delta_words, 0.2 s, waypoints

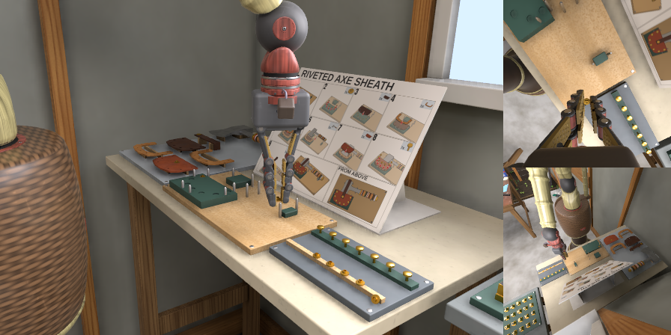R 48 290 737, 0 100 0, 100 0 9, 10. Base. Camera 371, 0 32 95, 100 0 0

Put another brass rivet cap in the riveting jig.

R left 32 up 1 away 54 cw 18 close 3 B501499500
